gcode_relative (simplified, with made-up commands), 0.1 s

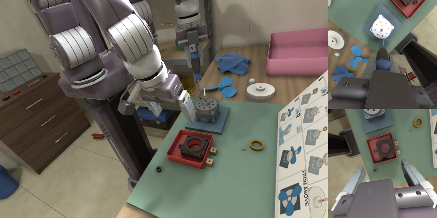R 380 -232 214, 3 26 -97, 99 -10 1, 94. L 363 18 243, 1 0 -100, -89 -46 0, 29. Base. Camera 584 -545 497, -49 66 -57, 87 43 -24

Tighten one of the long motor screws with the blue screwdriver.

T2 G91 G1 X0.8 Y-0.1 Z8.0 A0.0 B-0.1 C1.0 S0.4
